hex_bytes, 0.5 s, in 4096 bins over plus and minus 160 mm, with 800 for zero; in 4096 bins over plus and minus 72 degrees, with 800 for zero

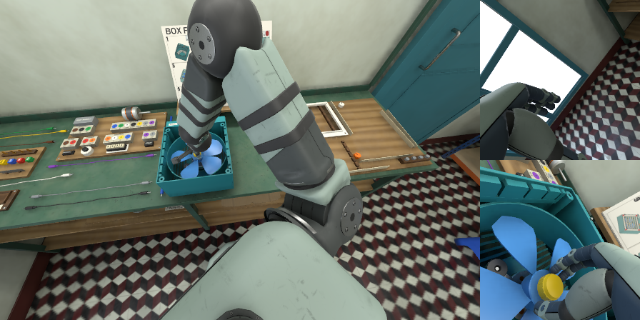R -169 535 378, 0 100 -1, -45 0 89, 36, tips 13 15 105, 20 64 106, 5 64 105, -8 34 55. L -492 470 -402, 0 100 0, 100 0 6, 81, tips 13 10 103, 18 -89 104, 3 -89 105, -11 -90 102. Base. Head -43 57. Camera 638, 0 84 54, 100 0 0

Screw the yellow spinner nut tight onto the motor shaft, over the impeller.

7FA8017F77FF7FC2338D78008008008008008008008008008008008008058037FD800800800000800800800800800800800800800800800800800800800800800
